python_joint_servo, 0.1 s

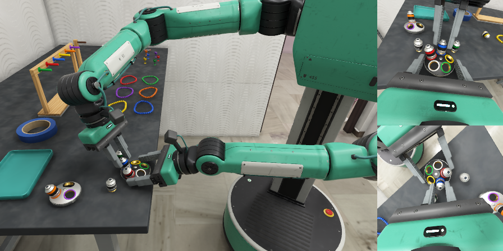R joints 73 62 -84 77 -76 83 -81, 604 -455 47, -13 32 -94, 99 8 -11, 25. L joints 54 -19 -80 51 -127 18 -2, 589 -415 16, 32 -86 -40, -94 -35 1, 79. Torso joints 610. Camera 924 -87 471, -73 -39 -56, -50 87 4
right.servo_j([1.280, 1.077, -1.459, 1.338, -1.327, 1.446, -1.421])
right.gripper.move(0.025)
left.servo_j([0.941, -0.326, -1.402, 0.892, -2.222, 0.311, -0.043])
left.gripper.move(0.079)
torso.move(0.610)

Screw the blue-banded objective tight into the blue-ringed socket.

right.servo_j([1.257, 1.077, -1.425, 1.341, -1.340, 1.454, -1.879])
left.servo_j([0.940, -0.326, -1.402, 0.893, -2.222, 0.310, -0.043])
left.gripper.move(0.070)
